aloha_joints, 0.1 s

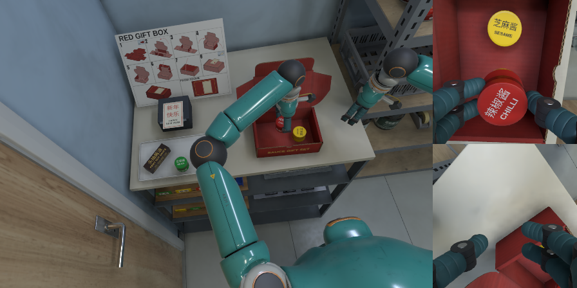R joints 97 56 -59 92 97 -91 -82, 522 -126 146, 8 18 -98, -78 63 5, 32, tips 0 -25 145, 12 24 147, -12 24 147. L joints 101 42 -65 78 93 -99 57, 536 82 118, 0 0 -100, -100 4 0, 36, tips 0 26 145, 12 -26 146, -12 -28 146. Torso joints 462. Base. Camera 42 249 929, 48 7 -87, -8 -99 -12
[1.763, 0.725, -1.130, 1.368, 1.615, -1.734, 0.989, 0.29, 0.000, 0.026, 0.145, 0.012, -0.026, 0.146, -0.012, -0.028, 0.146, 1.686, 0.983, -1.038, 1.613, 1.692, -1.597, -1.439, 0.25, 0.000, -0.025, 0.145, 0.012, 0.024, 0.147, -0.012, 0.024, 0.147, 0.462, 0.000, 0.000, 0.000]

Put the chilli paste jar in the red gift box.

[1.702, 0.690, -1.153, 1.376, 1.562, -1.670, 1.004, 0.17, 0.000, 0.005, 0.137, 0.012, -0.010, 0.141, -0.012, -0.010, 0.141, 1.687, 0.981, -1.038, 1.614, 1.691, -1.598, -1.437, 0.25, 0.000, -0.025, 0.146, 0.012, 0.024, 0.147, -0.012, 0.024, 0.147, 0.462, 0.000, 0.000, 0.000]
